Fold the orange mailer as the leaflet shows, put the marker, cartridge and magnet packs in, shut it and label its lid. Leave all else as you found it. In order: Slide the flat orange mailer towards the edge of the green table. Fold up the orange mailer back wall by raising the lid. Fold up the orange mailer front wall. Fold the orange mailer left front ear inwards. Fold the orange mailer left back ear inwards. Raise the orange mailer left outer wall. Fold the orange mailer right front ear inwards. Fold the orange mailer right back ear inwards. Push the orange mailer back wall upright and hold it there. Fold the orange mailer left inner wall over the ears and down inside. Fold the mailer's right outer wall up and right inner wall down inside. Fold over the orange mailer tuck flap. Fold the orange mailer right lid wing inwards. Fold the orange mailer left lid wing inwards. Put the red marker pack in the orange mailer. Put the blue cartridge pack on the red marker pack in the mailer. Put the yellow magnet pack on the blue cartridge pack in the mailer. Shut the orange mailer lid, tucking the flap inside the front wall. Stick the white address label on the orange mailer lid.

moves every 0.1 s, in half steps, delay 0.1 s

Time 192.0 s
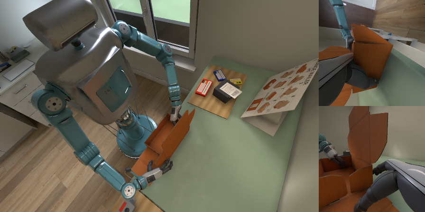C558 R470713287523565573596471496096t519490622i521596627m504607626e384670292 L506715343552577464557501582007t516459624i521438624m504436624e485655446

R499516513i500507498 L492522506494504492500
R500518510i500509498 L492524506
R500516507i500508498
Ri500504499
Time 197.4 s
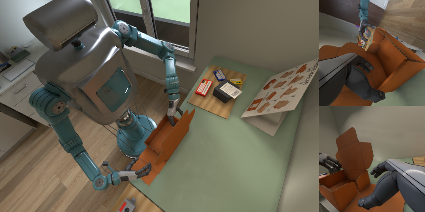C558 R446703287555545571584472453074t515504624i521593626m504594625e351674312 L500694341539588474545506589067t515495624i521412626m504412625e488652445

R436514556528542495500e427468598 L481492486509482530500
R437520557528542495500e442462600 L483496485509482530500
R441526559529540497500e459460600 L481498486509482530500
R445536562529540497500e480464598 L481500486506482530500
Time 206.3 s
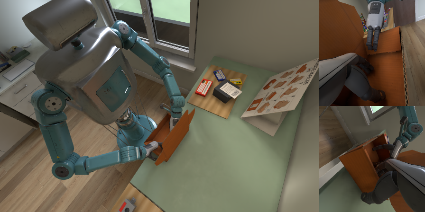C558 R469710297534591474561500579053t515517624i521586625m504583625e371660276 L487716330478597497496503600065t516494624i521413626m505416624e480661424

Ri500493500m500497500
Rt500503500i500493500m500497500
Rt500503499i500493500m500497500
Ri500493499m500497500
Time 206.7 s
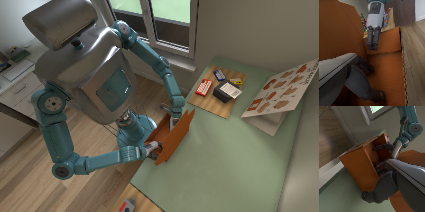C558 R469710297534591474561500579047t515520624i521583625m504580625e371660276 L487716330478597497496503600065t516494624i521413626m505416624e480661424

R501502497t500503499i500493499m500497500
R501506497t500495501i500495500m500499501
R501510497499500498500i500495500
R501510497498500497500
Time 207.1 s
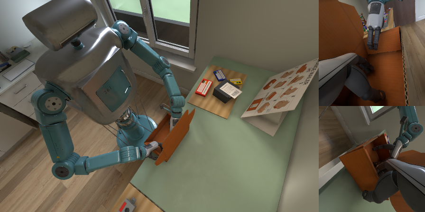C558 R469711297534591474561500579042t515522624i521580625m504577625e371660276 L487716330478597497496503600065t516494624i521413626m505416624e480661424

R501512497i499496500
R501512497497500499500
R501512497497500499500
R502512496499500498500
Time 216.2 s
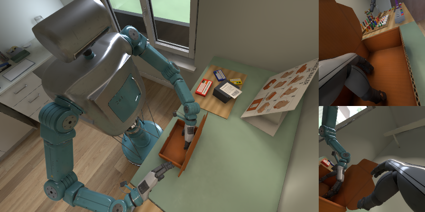C558 R482671269566560545547420537079t515500625i521593626m504594625e374656257 L507716317478597495490503599068t517497624i521413626m505415624e494661410

R507478473551498492500
R515478470551500492500e546540538
R534478468550500493500e568544543
R552480471548498494500e587538539
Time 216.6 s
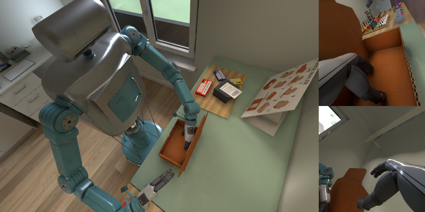C558 R483665263569535564542409505078t515500625i521593626m504594625e380663263 L507716317478597495490503599068t517497624i521413626m505415624e494661410

R567482487541498494500
R571486509532500495500e575520532
R559492528520500498500e556518539
R545498540509500499500
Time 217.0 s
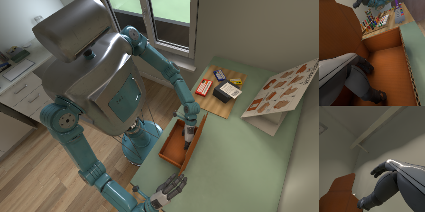C558 R496660263569513572538409480078t515500625i521593626m504594625e398669270 L507716317478597495490503599068t517497624i521413626m505415624e494661410

R536500544503502501500
R532502546
R530502550
R529502548
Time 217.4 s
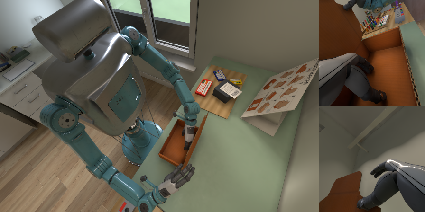C558 R504660273569511572538410478079t515500625i521593626m504594625e403672277 L507716317478597495490503599068t517497624i521413626m505415624e494661410

R519500528
hold
hold
hold
R502502499
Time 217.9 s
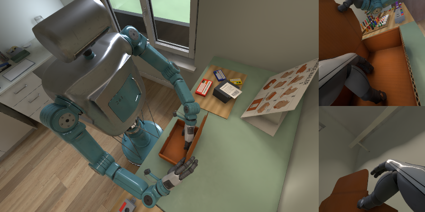C558 R507660278569511571538410478079t515500625i521593626m504594625e405673280 L507716317478597495490503599068t517497624i521413626m505415624e494661410

hold
R503504498
hold
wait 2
R501500506482488494500
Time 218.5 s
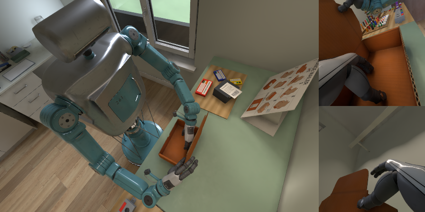C558 R507660278569511571538410478078t515500625i521593626m504594625e405673280 L507716317478597495490503599068t517497624i521413626m505415624e494661410

R501498513466476490500
R500498516459470487500
R499500517458470485500
R495500519456472482500
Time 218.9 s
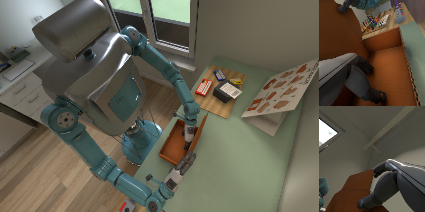C558 R506660281558524578532405505079t515500625i521593626m504594625e410669274 L507716317478597495490503599068t517497624i521413626m505415624e494661410

R493500519458474481500
R489502521459478478500i501500500e519474470
R487502522457478475500t496501500e512478474
R485504521456478473500t494501500i502499500e510482478
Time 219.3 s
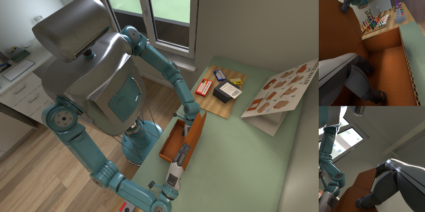C558 R503661285549540578514409538080t520499625i520594625m504594625e416664267 L507716316478597495490503599068t518497624i521413626m505415624e494661410

R485506521455480476500t492502499
R485506518453480480500t491502499
R485508518448480484500t489502499i503498500
R489510516447484490500
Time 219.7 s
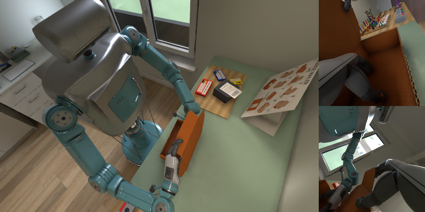C558 R499662289546556569494424565078t520501624i520594625m504594625e417661263 L507716316478597494490503599068t518497624i521413626m504414624e494661410

R491512517446486495500t489501500i504499501
R495514515445488503500t490500500
R498514513444490508500t491500500i503500501
R500514512445496510500
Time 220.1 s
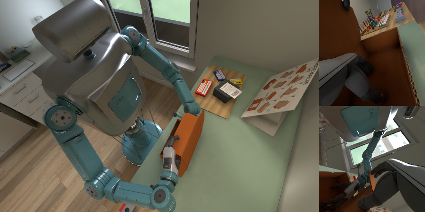C558 R497666291541578548487453587077t514502625i522593626m504594625e417656258 L507716316478597494490503599068t518497624i521413626m504414624e494661410

R502516511446502512500t494499499
R503518510450510509500t498498499i501500500
R505520509450516507500t503502500i499498500m500498500
R507522508451522504500t504505501i498496500m500497500
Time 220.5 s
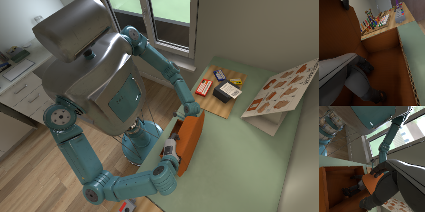C558 R496669292535593514493488599076t511502624i523593626m504593625e420651254 L507716316478597494490503599068t518497624i521413626m504414624e494661410

R509526506454524502500t504498500i498501500m500500501
R510528501471518501500
Rm500502502
Rm500501501
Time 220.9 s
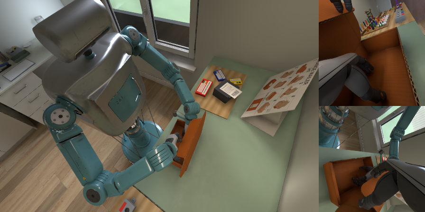C558 R497672292534593486506513599077t515502625i521593626m504594625e421650253 L507716316478597494490503599068t518497624i521413626m504414624e494661410

hold
hold
R482474485512512504500
R462446469523524507500
R454442455530532510500m500499500
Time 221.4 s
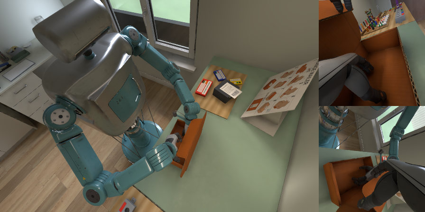C558 R496670291533594487509510599079t515501624i521593626m504595626e420649253 L507716316478597494490503599068t518497624i521413626m504414624e494661410

R456454447532536511500
R460466442535538512500m500498500
R466474441535538512500
R476482442535538512500
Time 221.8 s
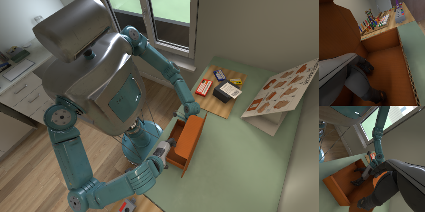C558 R486660282525597502534489594078t515500624i521593626m504594626e408648247 L507716316478597494490503599068t518497624i521413626m504414624e494661410

R488490446535538512500
R505498450535538512500
R518506452535538512500
R530514456535538512500
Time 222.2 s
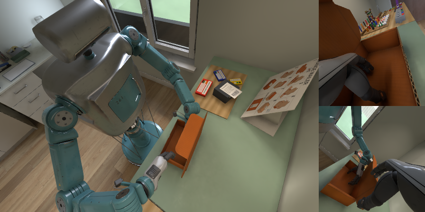C558 R483657271520596521559471575078t515500624i521593626m504593626e398647245 L507716316478597494490503599068t518497624i521413626m504414624e494661410

R539522460534538510500
R544538464534538510500
R543554467532536511500
R536572474526530508500
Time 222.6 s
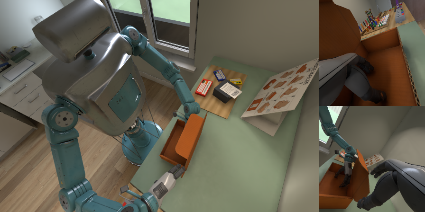C558 R490661264522589539579460547078t515500624i521593626m504593626e398651248 L507716316478597494490503599068t518497624i521413626m504414624e494661410

R527584483518522506500
R515590491511514503500
R505592497505506501500
R500592500
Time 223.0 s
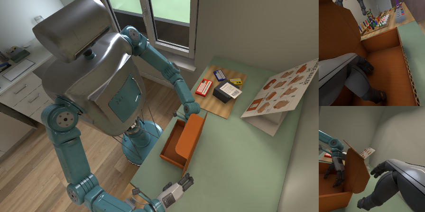C558 R496678260525584549587459527078t515500624i521593626m504593626e399658254 L507716316478597494490503599068t518497624i521413626m504414624e494661410

R497586502
R498556501
R500522500
hold
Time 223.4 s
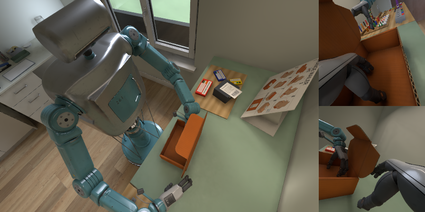C558 R495694260525583549587458526078t515500624i521593626m504593626e400662259 L507716316478597494490503599068t518497624i521413626m504414624e494661410

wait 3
R502500499
hold
R502500499
hold
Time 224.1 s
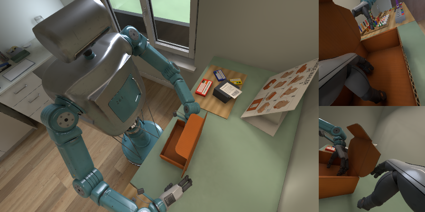C558 R495694260525583549587458526078t515500624i521593626m504593626e400662259 L507716316478597494490503599068t518497624i521413626m504414624e494661410

hold
R480504510496500498500
R459506520489500493500
R451504532481498488500 L495524508
R457500538476496484500
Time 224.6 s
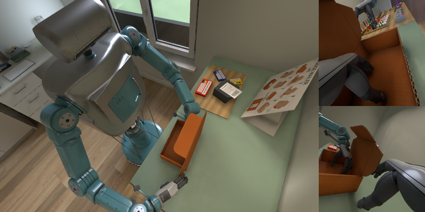C558 R490694263528585544586457528078t515500624i521594626m504593626e394663260 L507716316478597494490503599068t518497624i521413626m504414624e494661410

R468496540474496481500
R479494543470494478500i502499499
R492492545470492478500
R504492545471492480500i503500499
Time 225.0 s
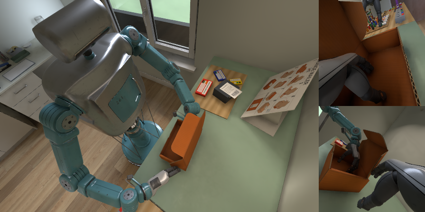C558 R484694271539588527579453540077t515500624i519593625m504593626e381665264 L507716316478597494490503599068t518497624i521413626m505414624e494661410

R513492544471492480500i503501500
R520494541470494478500i503502500
R531498540470494478500i502503500
R537502534470494478500
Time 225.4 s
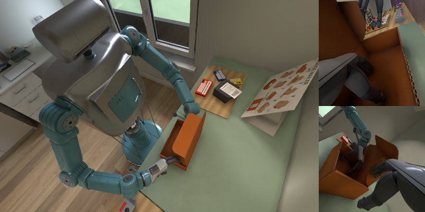C558 R487692278552585510569451553076t515500624i522592625m504592626e377667269 L507716316478597494490503599068t518497624i521413626m505414624e494661410

R543504525469492479500i499501500m501502499
R548504518469494479500m501503499
R554508507470494481500m501504499
R551510499472494482500
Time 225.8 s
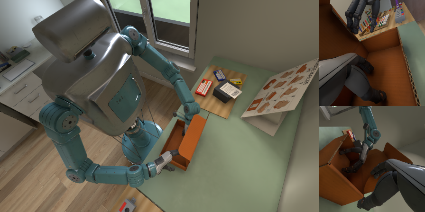C558 R496692283564576495559455567077t515500624i522594625m504591625e382670273 L507716316478597495490503599068t518497624i521413626m504414624e494661410

R533506496483496487500m500505500
hold
R503502498m499504501
hold
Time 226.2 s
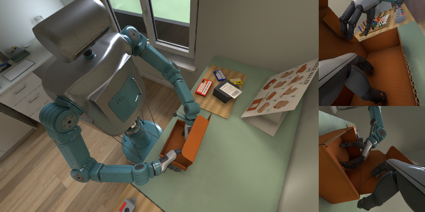C558 R502693283570570489554458573078t515500624i522594625m505593625e386671273 L507716317478597494490503599068t518497624i521413626m504414624e494661410

hold
R498502501
R478500513501502502500
R453498526m499502500
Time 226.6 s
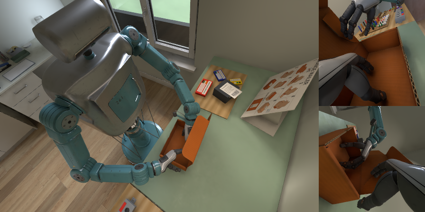C558 R501693283570570489554458573079t515500624i522594625m504595625e386671273 L507716316478597494490503599068t518497624i521413626m505414624e494661410

R440494536504506507500m499501500
R442492540508510509500
R447490544511512514500m500499500e452510564
R450490542512514516500m501498500e461512570
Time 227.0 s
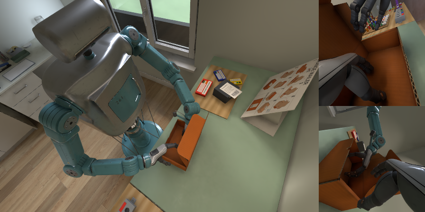C558 R489691291566574488560458568079t515500624i522594625m503596625e375671279 L507716316478597494490503599068t518497624i521413626m505414624e494661410

R469494526509510511500
hold
Rm500499500
hold
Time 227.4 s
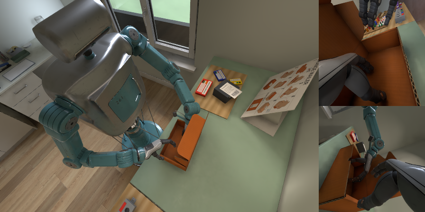C558 R483690295561579488566459563078t515500624i522594625m504594625e369672288 L507716316478597494490503599068t518497624i521413626m505414624e494661410

hold
hold
L495490508t498498501i500499500m500498501
L494454509t498500501i500497500m500496501
L495422508497500502500t499504501i500495500m500495501
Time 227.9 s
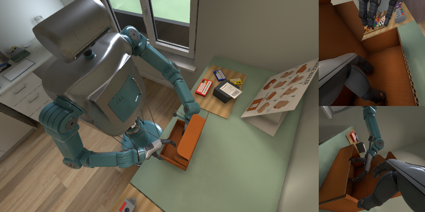C558 R483690295561579488566459563078t515500624i522594625m504593625e369672288 L507716317478597495490502599067t516495624i521413626m504412625e494662411

R499498503501504502500 L494414513494500501500t499504500i500495500m500495500
R503500510510514513500 L491422527489500505500
R510500517521524523500 L491432543485500509500
R519502524525528529500e550522556 L502450564485498509500
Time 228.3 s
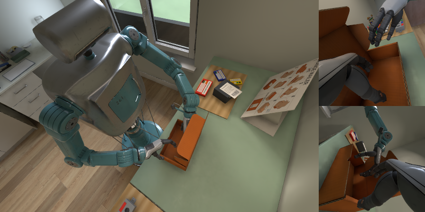C558 R483690296557581488570459559078t515500624i522594625m504593625e371674291 L505699320477597491490507599077t515499625i521407626m504407625e497659418

R525504527525528529500e557518533 L513466579487496506500
R531508528525530529500e561514517 L523480589489496502500
R532514525525530529500e562510509 L532490595493494500500
R531520521525530529500e561506500 L542496596493492500500
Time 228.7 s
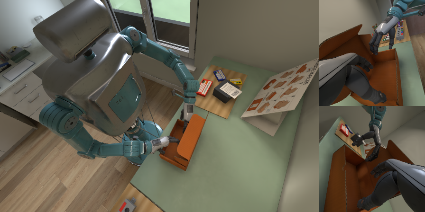C558 R487691302537593494588467535078t515500624i522594625m504593625e382678300 L507691335473594481487516598077t515499625i521407626m504407625e496656436

R531528516525530529500e559504493 L547500593493492500500
R532538511525530529500e556500485 L558500584489492502500
R532546506524528528500e551496481 L569502575486492504500
R526554505522524524500e538494474 L583504560481490504500
